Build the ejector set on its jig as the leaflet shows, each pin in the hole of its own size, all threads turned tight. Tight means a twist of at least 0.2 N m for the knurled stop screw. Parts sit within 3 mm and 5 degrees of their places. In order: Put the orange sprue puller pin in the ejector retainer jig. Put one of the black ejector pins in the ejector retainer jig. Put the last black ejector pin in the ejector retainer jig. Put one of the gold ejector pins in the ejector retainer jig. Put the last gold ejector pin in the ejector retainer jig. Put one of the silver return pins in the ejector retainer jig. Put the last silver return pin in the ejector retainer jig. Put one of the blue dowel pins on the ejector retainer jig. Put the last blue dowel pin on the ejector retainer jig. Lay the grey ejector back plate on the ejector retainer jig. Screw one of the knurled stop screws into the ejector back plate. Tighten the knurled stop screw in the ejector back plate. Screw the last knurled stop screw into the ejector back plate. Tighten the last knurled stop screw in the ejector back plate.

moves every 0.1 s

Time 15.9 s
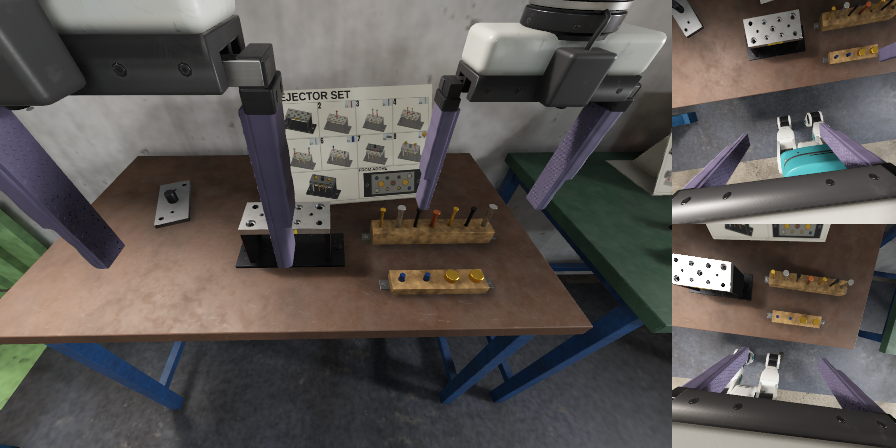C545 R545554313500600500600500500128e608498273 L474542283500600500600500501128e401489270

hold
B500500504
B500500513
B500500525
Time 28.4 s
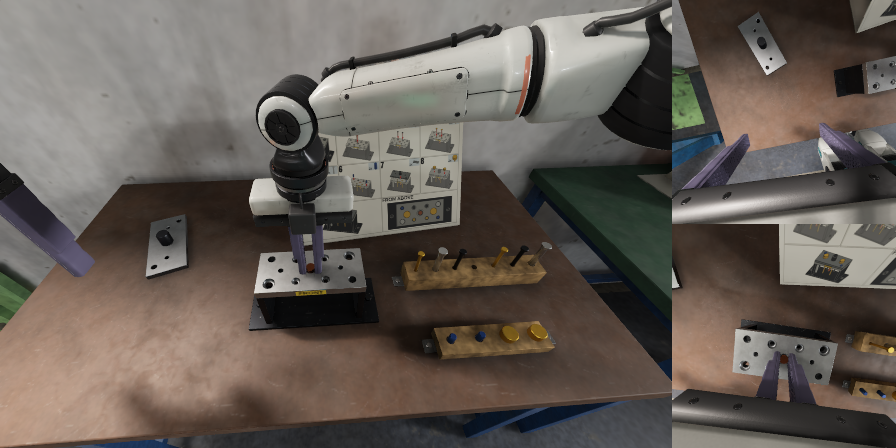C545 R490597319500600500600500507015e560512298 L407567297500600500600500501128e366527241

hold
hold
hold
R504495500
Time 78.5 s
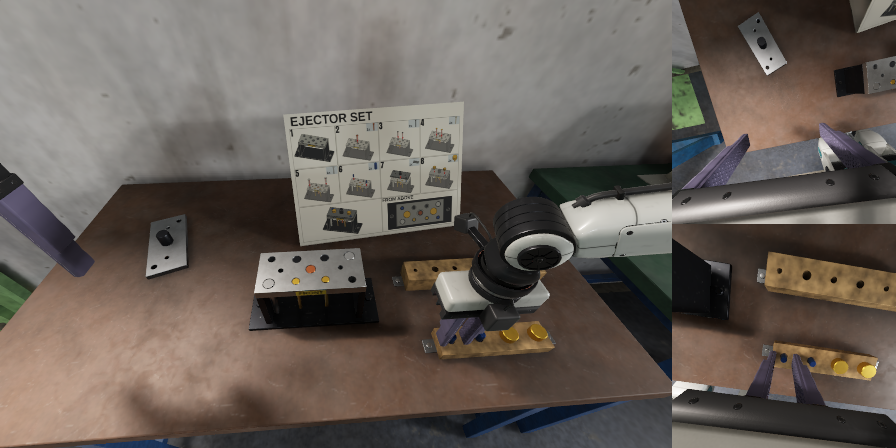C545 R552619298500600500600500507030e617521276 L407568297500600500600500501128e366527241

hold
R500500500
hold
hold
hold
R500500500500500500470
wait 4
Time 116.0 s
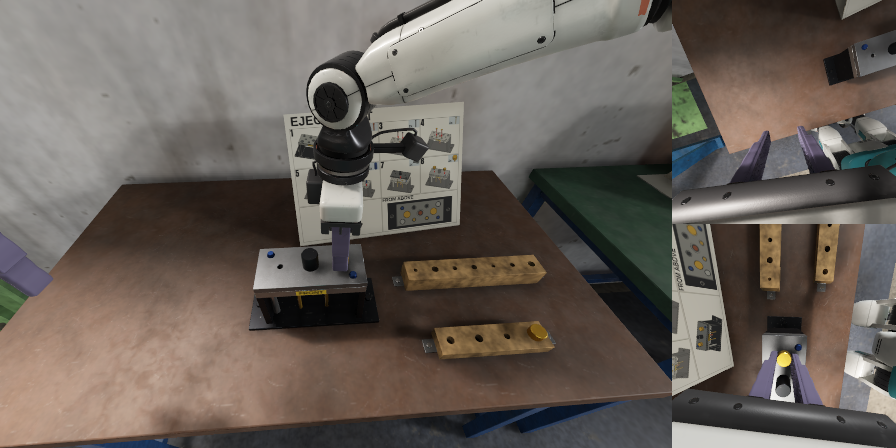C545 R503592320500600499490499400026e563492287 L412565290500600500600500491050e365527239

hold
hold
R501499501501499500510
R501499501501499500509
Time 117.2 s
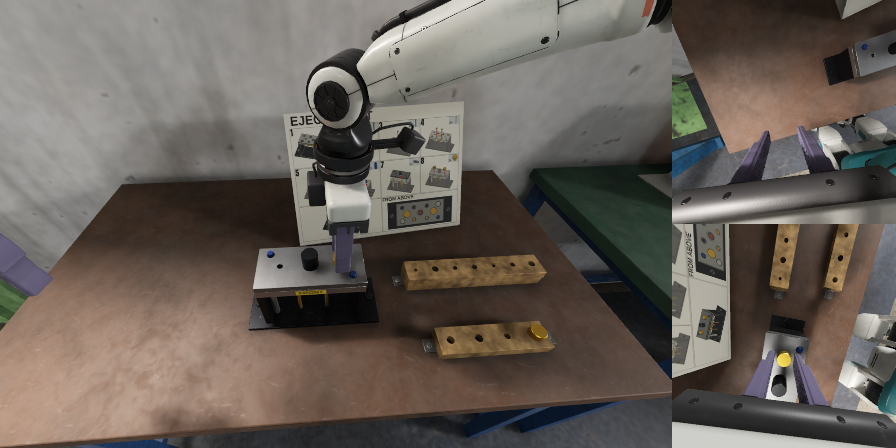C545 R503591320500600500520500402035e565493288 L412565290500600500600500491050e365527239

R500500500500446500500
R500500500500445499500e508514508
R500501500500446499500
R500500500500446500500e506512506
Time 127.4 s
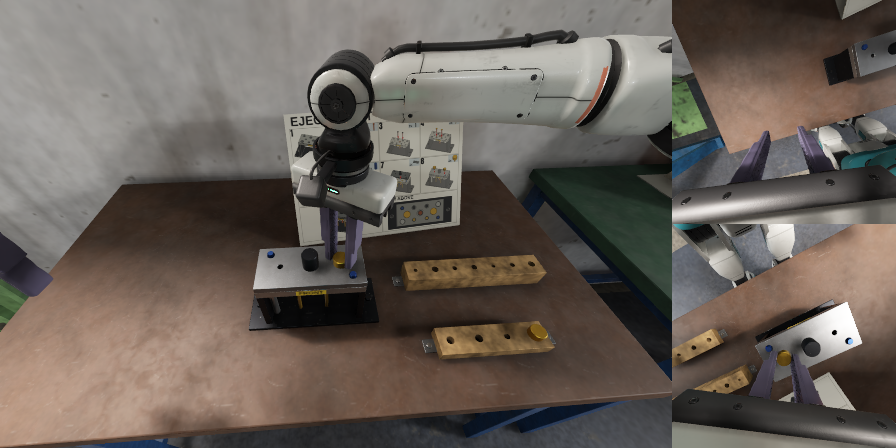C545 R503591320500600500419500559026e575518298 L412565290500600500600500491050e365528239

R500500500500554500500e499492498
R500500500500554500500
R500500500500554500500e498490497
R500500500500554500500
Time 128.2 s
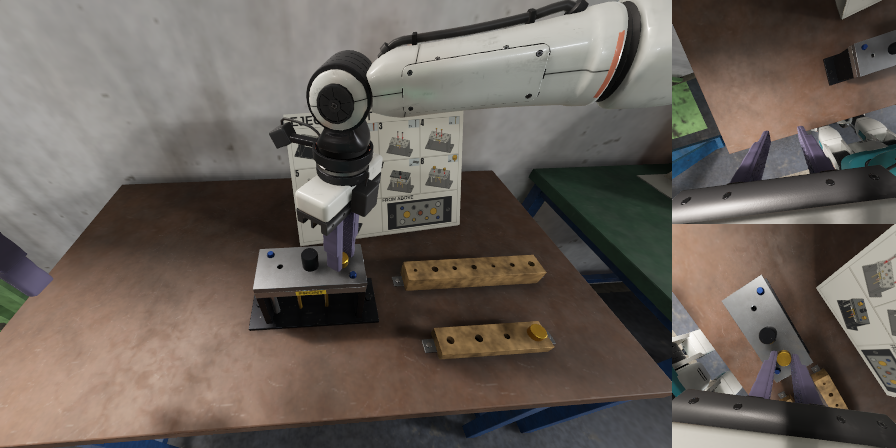C545 R503591319500600500566500575026e573510296 L412565290500600500600500491050e365528239

R500500501500554500500e497489496
R500500501500554500500
R500500501500554500500e496488495
R500500501500554500500
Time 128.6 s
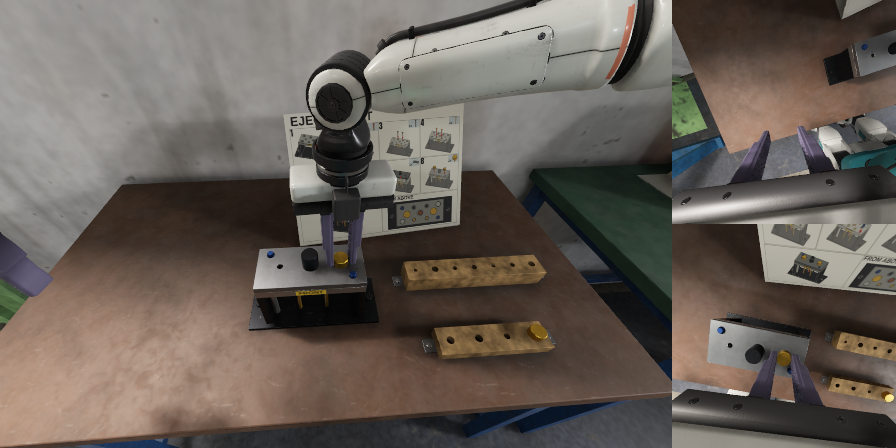C545 R503591319500600500599500513026e571505294 L412565290500600500600500491050e365527239

R500499501500555500500
R501499501500555500500e494486494
R501499501500554500500
R501499501501554499500e492485493
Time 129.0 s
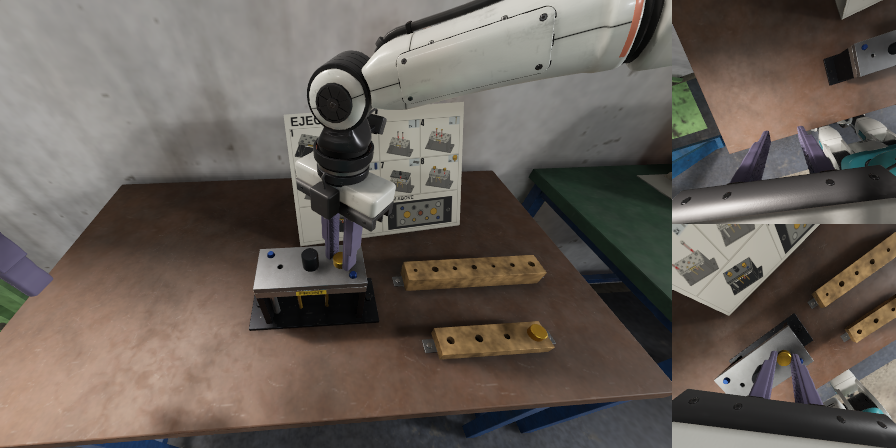C545 R503592319500600499569500428026e569500292 L412565290500600500600500491050e365527239

R501499501501554499500
R501499501500554500500e490485491
R501499501500554500500
R501499501500542499500
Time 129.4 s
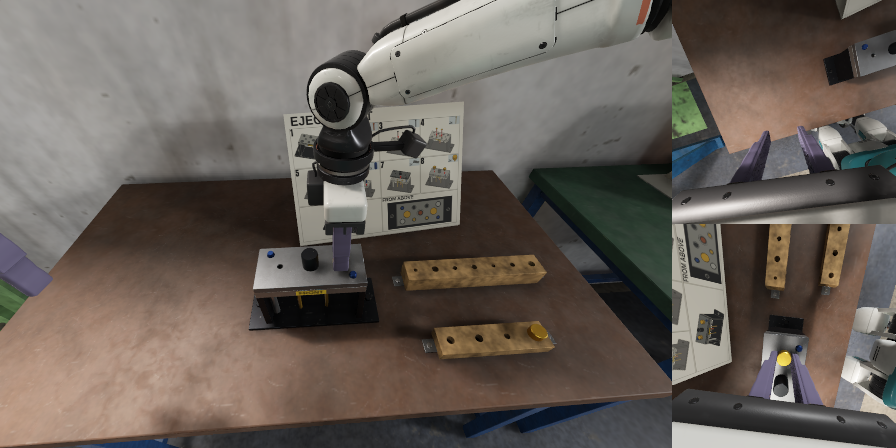C545 R503591320499600500496500400026e565494289 L412565290500600500600500491050e365527239

R501499501500520499500
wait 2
R501499501500500500510
R501499501500500500508
hold
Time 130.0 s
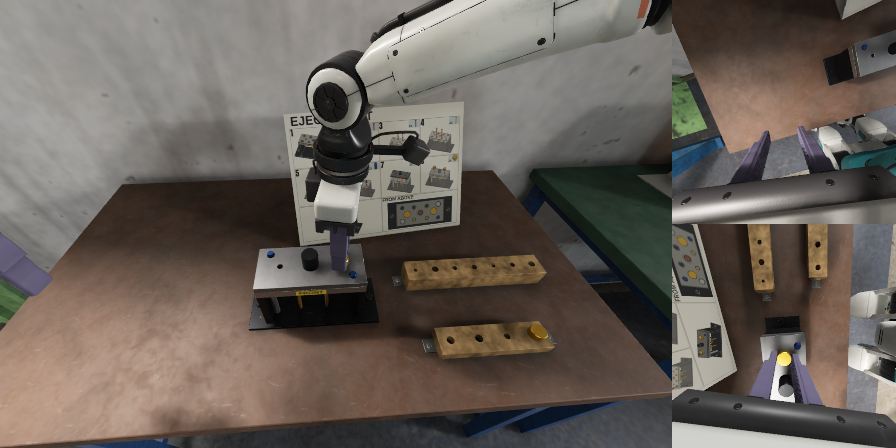C545 R503591320499600500486500401026e564493288 L412565290500600500600500491050e365527239

hold
hold
R500500499
R500500499500496500500
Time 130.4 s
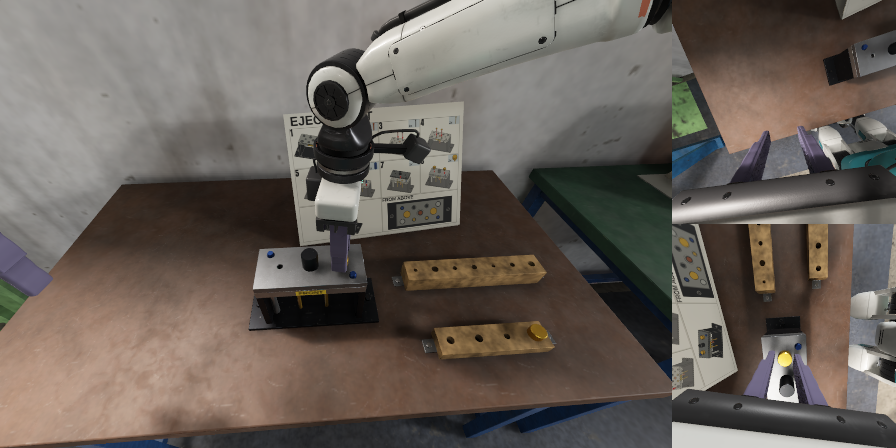C545 R503591320500600500486500401034e564493288 L412565290500600500600500491050e365527239

R500500499500477500500e503504503
R500501500500456500500
R500501500500447500500
R500500500500446500500e508513507
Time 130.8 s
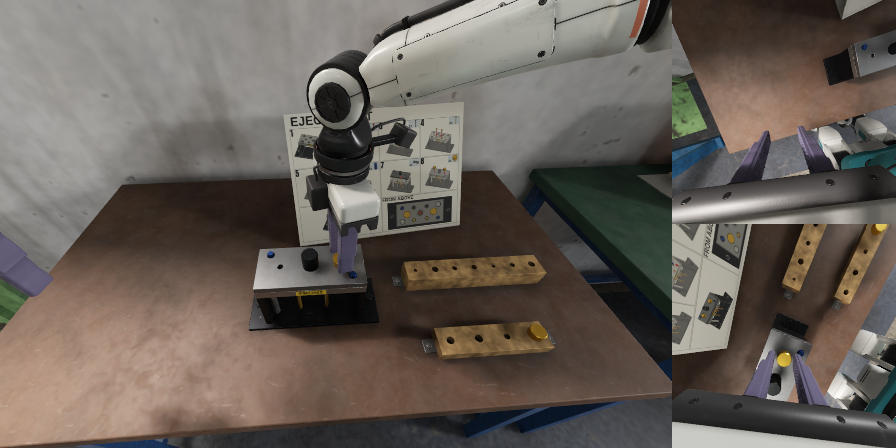C545 R503591320500600500540500408034e567497291 L412565290500600500600500491050e365528239

R500500500500446500500
R500500500500446500500
R500500500500446500500e506512506
R500500500500446500500
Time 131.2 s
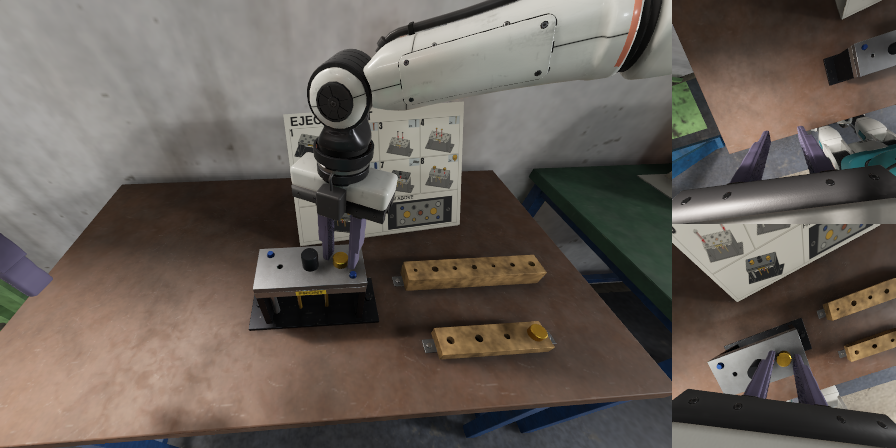C545 R503591320500600500595500468034e570502293 L412565290500600500600500491050e365527239

R500500500500446500500e504511505
R500501500500446500500
R500500500501446500500
R500500500500446500500e503509503
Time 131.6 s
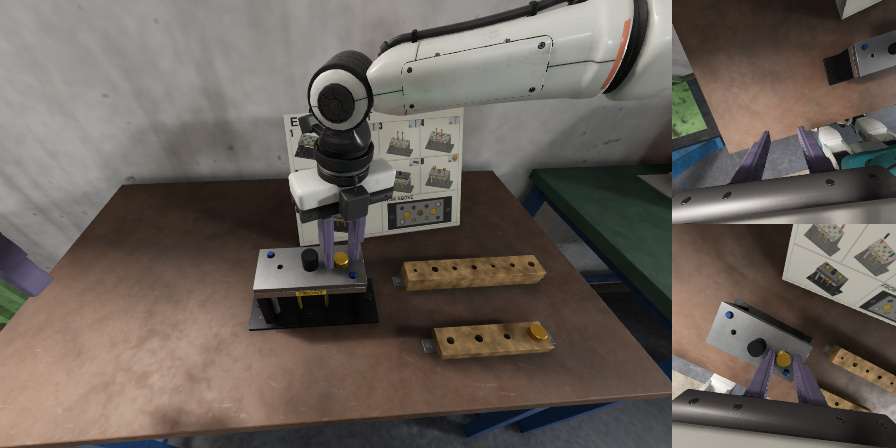C545 R503591320500600500588500548034e573508296 L412565290500600500600500491050e365528239

R500500500500446500500
R500500500500446500500
R500500500500446500500e502509503
R500500500501446500500
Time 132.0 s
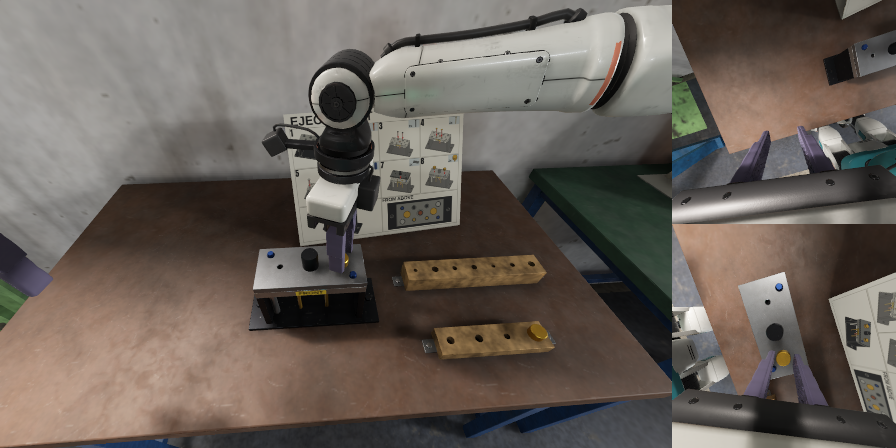C545 R503591320500600500524500597034e574512297 L412565290500600500600500491050e365528239

R500500500501446500500
R500500500500446500500e501508502
R500500500500446500500
R500500500500446500500e500506502
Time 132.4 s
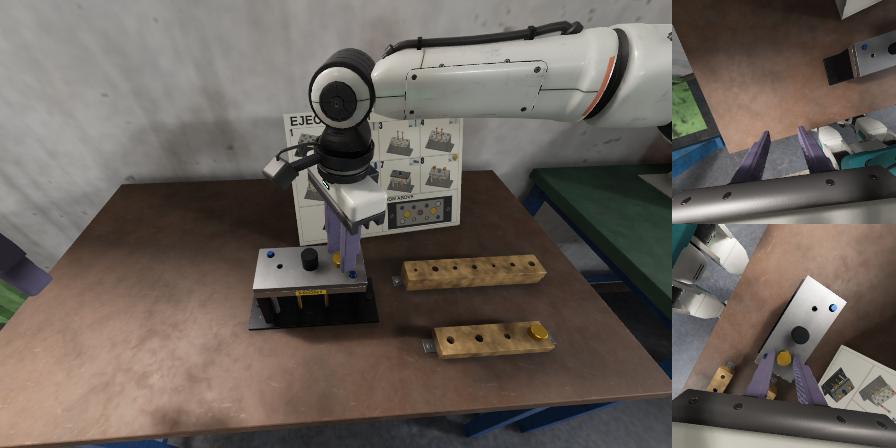C545 R503591320500600500445500583034e575516298 L412565290500600500600500491050e365527239

R500500500500446500500
R500500500501445500500
R500501500501445500500e502506501
R500500500500450500500
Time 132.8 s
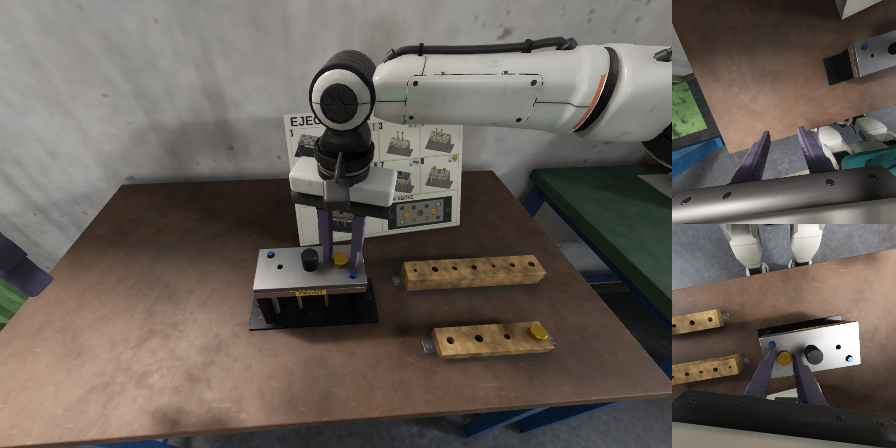C545 R503592320500600500401500515034e575520299 L412565290500600500600500491050e365528239

R500499500500469500500
hold
R500501500500499500500
R500501500500500500482
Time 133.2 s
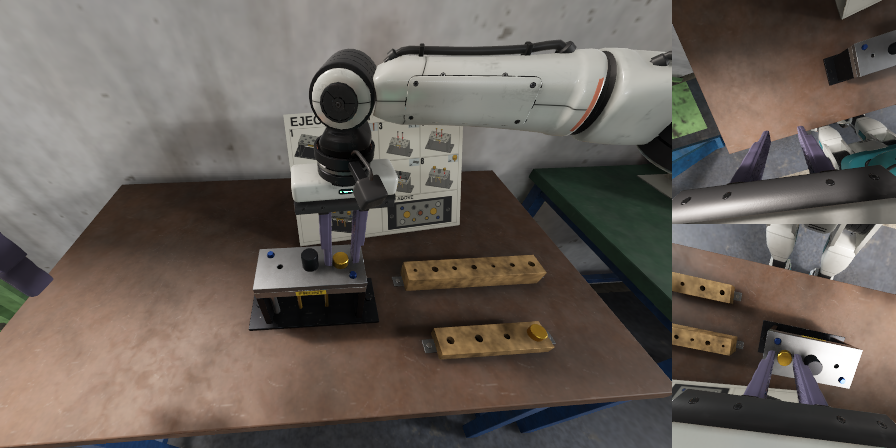C545 R503591320500600500401500487034e575521299 L412565290500600500600500491050e365528239

hold
hold
R500500500
hold
hold
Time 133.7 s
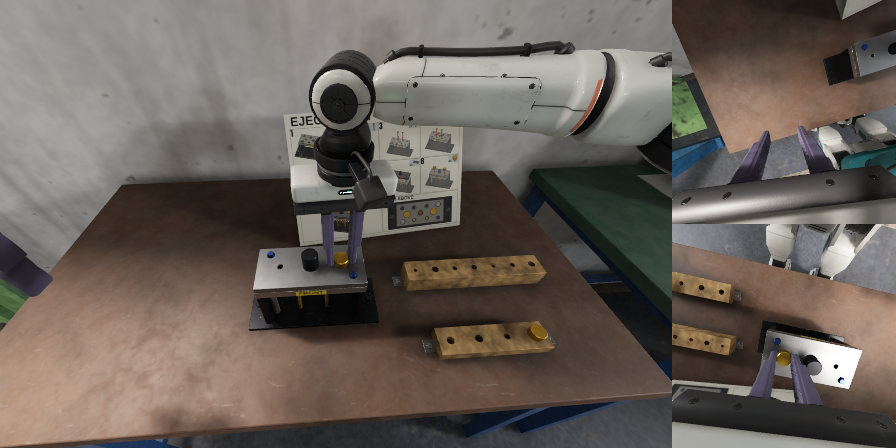C545 R503591320499600500401499487026e575521299 L412565290500600500600500491050e365528239

R501500500500521499500
R501500500500543499500e497493499
R501500500500550500500
R501500500500549500500e499492498
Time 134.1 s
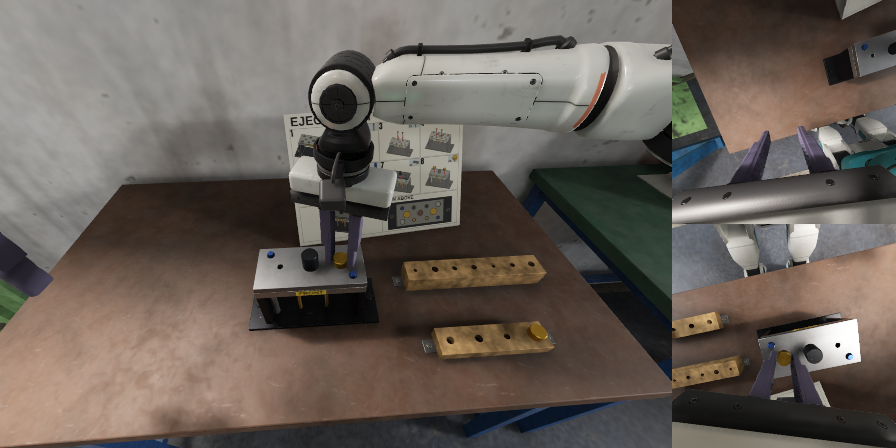C545 R503591320500600500407500537026e575519299 L412565290500600500600500491050e365528239

R500500500500549500500
R500500500500550500500
R500500500500550500500e498491498
R500500500500549500500
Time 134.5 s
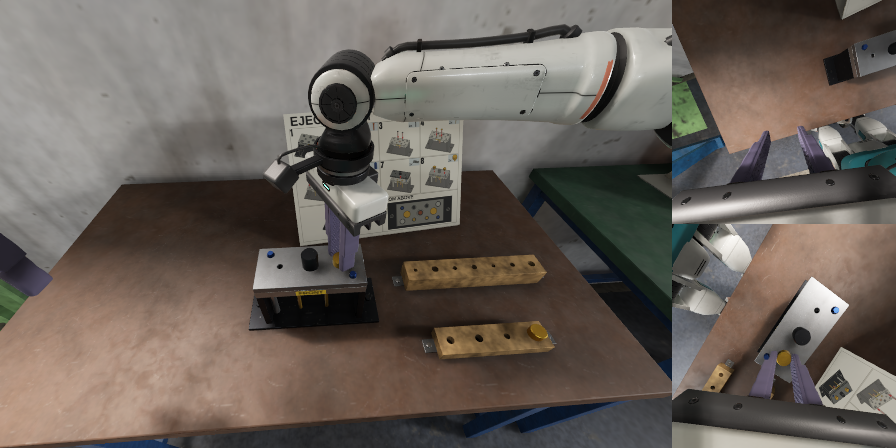C545 R503591320500600500450500586026e575515298 L412565290500600500600500491050e365527239

R500499500500549500500
R500499501500550500500e498490497
R500499501500550500500
R500499501500550500500
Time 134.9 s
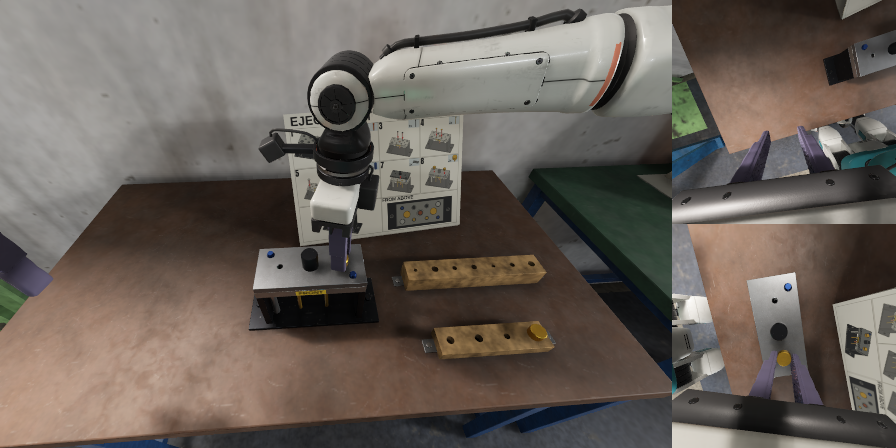C545 R503591320500600500532500595026e574512297 L412565290500600500600500491050e365528239

R500499501500550500500e497490497
R500499501500549500500
R500499501500549500500e496489496
R500499501500550500500
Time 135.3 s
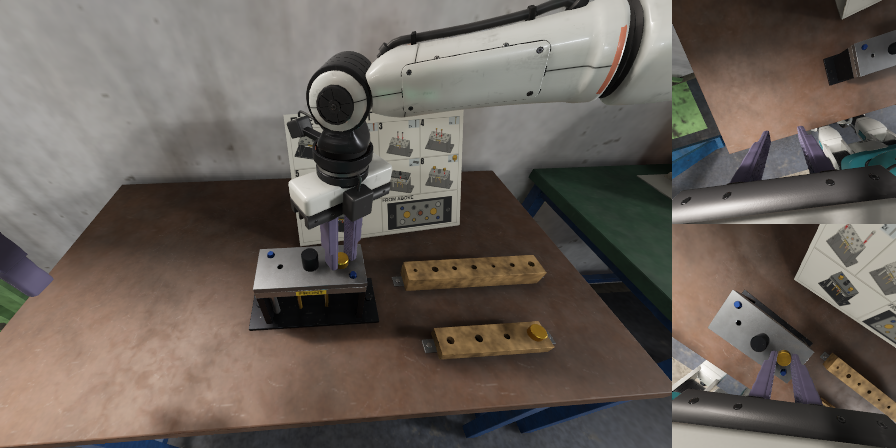C545 R503592319500600500588500547026e572508295 L412565290500600500600500491050e365528239

R500499501500550500500e496489496
R500499501500550500500
R501499501500550500500e496488495
R501499501501549500500
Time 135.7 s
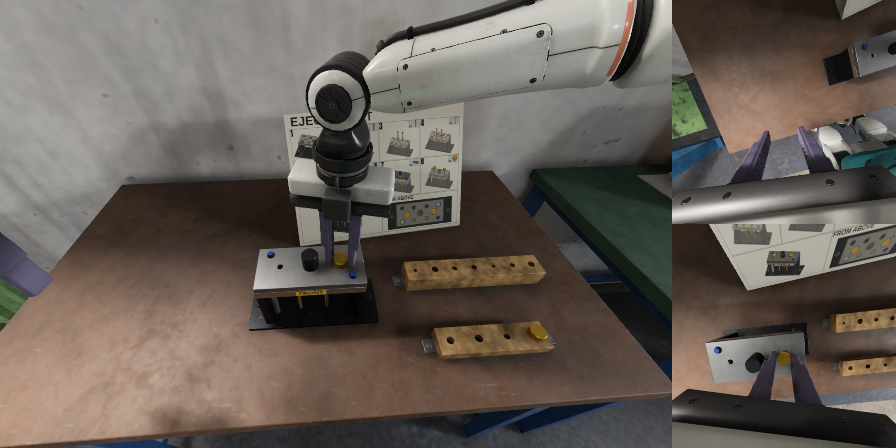C545 R503592319500600499596500473026e570503294 L412565290500600500600500491050e365528239

R501499501501549500500e494487494
R501499501500549500500
R501499501500547500500e493487493
R501499501500543499500
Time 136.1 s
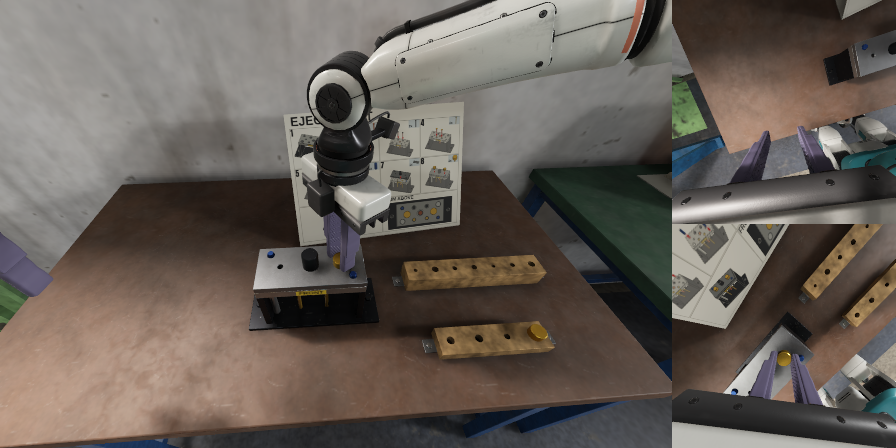C545 R503592319500600499560500420026e568498291 L412565290500600500600500491050e365528239

R501499501500537499500
R500499500501532500500
R500499500501525500500
R500499501500519500500
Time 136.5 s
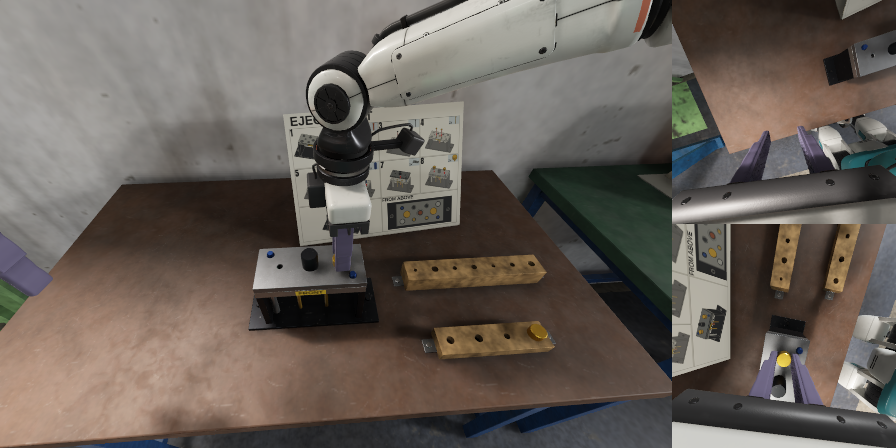C545 R503591320500600500508500400026e565495289 L412565290500600500600500491050e365527239

R499499501500513500500e496495497
R499499501500509500500
R500499501500507500500
R500499501501506500500
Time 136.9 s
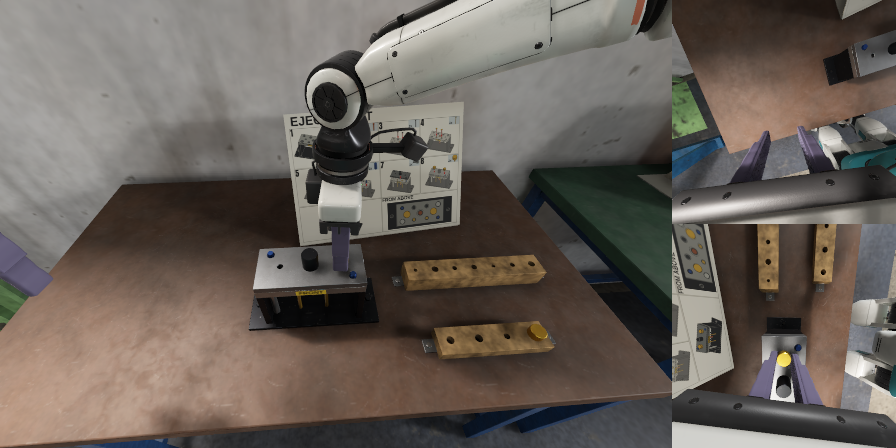C545 R503591320500600499493499400026e564494289 L412565290500600500600500491050e365527239

R500499501501506500500
R500499501500505500500
hold
hold
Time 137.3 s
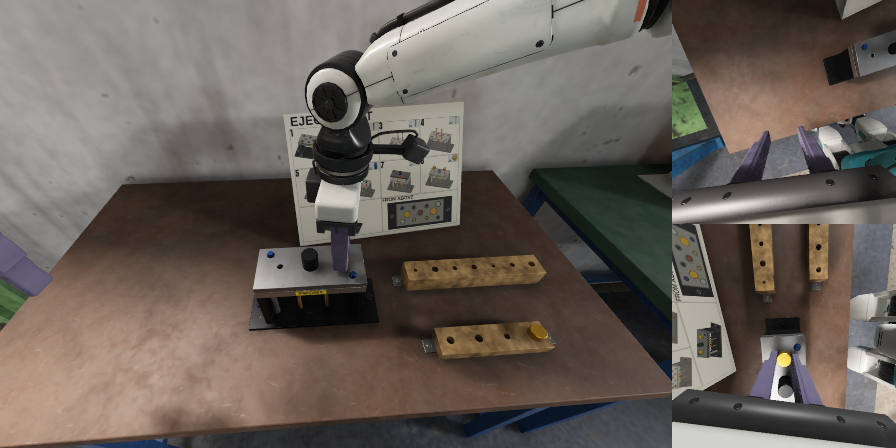C545 R503591319500600499487500401026e564493288 L412565290500600500600500491050e365527239

R500499501501501501516
hold
R500499501500501500500
hold
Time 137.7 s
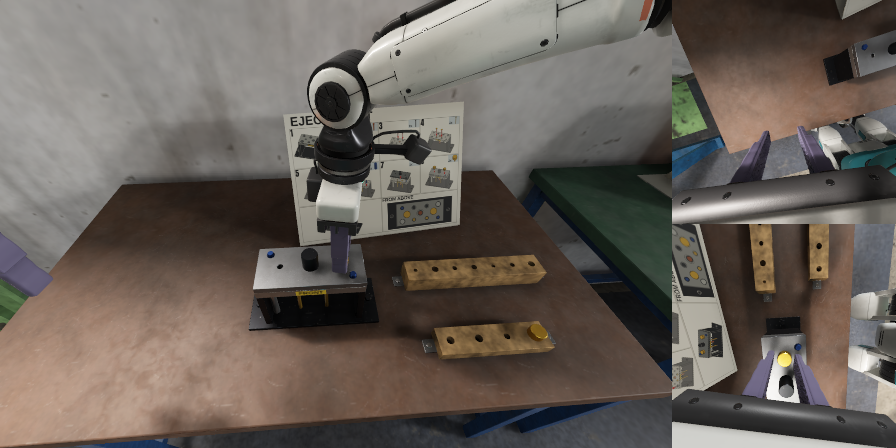C545 R503591320500600500486500401042e564493288 L412565290500600500600500491050e365527239

R499501499
hold
R500495499500498500500
R500485500500494500500
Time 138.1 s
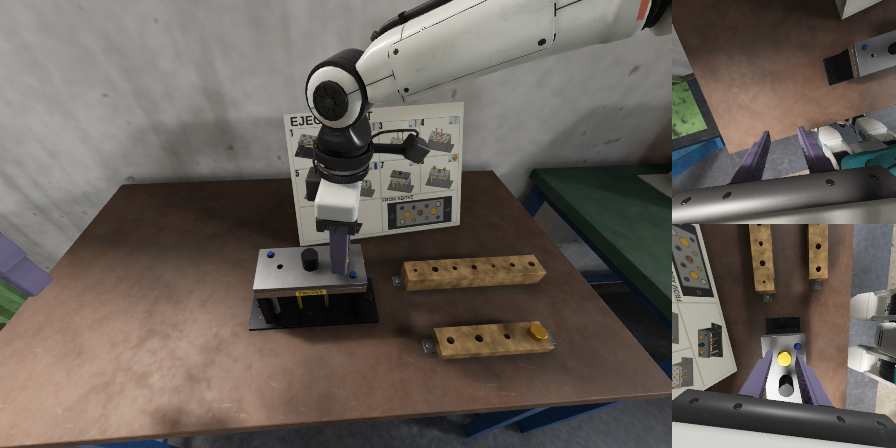C545 R503590320500600500487500401042e564493288 L412565290500600500600500491050e365527239

R502478500500491500500
R506478499500490500500
R516485496500489500500e517492493
R531494493500486500500e529494491
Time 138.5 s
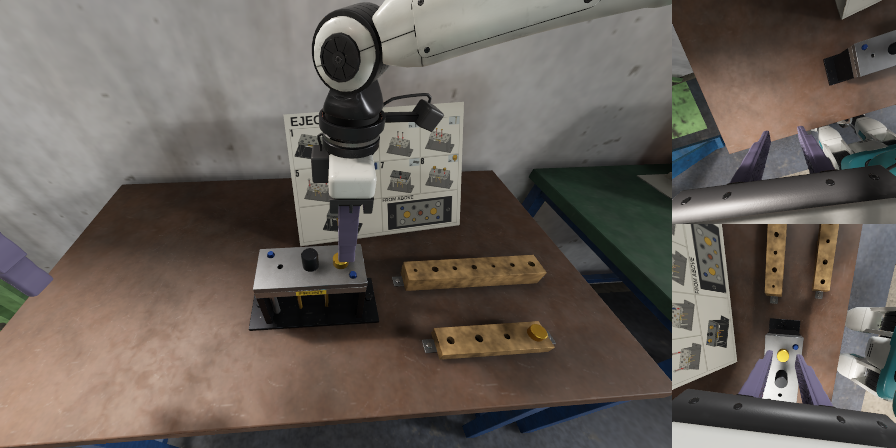C545 R506582319500600500502500400042e569490286 L412565290500600500600500491050e365528239

R541500491500483500500e539499490
R546504490499482500500e543503489
R546508490500482499500
R545512490500482499500
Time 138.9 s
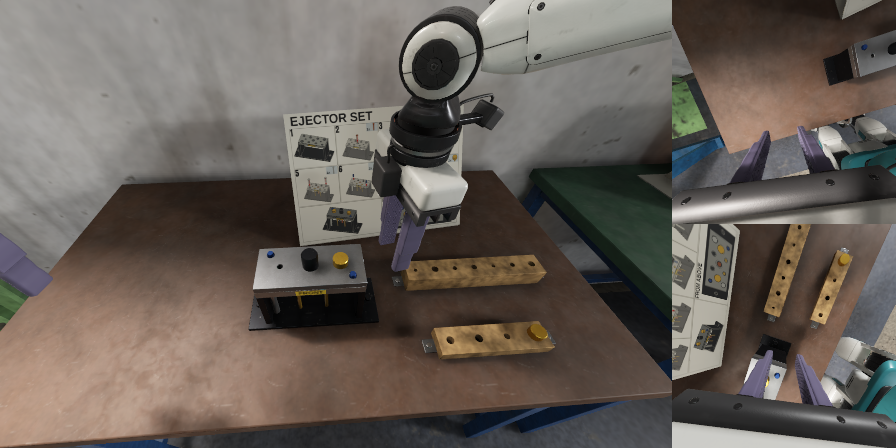C545 R525583315499600501529501404042e588491281 L412565290500600500600500491050e365527239

R545516490499483499500
R544518490499483499500e544524489
R544518490500482499500e544528486
R544518490500482500500e543531482
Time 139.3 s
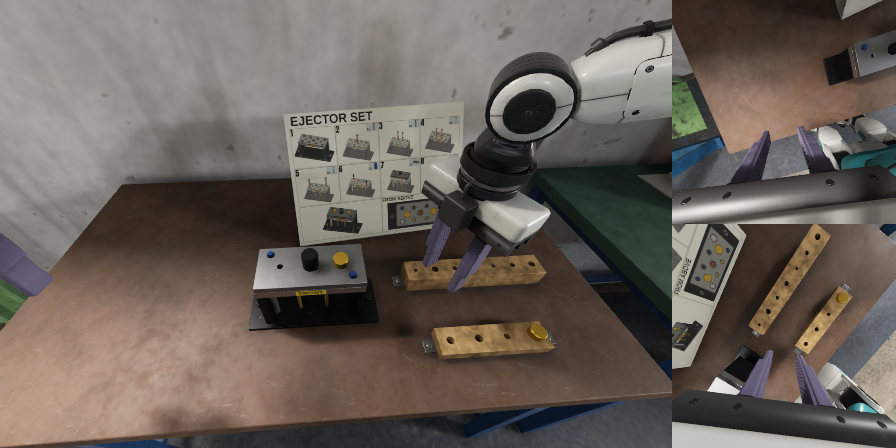C545 R545591310500600500554501416042e608500275 L412565290500600500600500491050e365528239

R544518490499483500500e540531479
R544518490500483499500e537534476
R544518490500482499500e533533472
R544518490500482499500e529534469
